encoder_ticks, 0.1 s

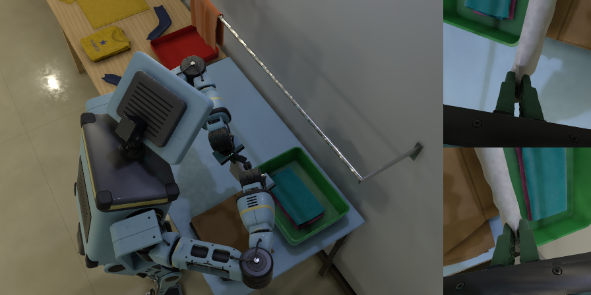R joints 115 39 -98 117 75 -75 -24, 481 -128 249, 33 9 -94, 91 24 34, 8. L joints 114 22 -96 118 74 -91 20, 430 60 246, 32 8 -95, -91 -24 -33, 8. Torso joints 468. Base. Camera 103 -795 1730, 17 52 -84, 95 -31 -1
3356,2491,935,3380,2896,1190,1774,8,3342,2303,956,3385,2895,1016,2280,8,468,0,0,2048

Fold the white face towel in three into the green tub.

3357,2490,935,3381,2895,1189,1778,6,3342,2305,956,3387,2894,1016,2280,6,468,16,-24,2032
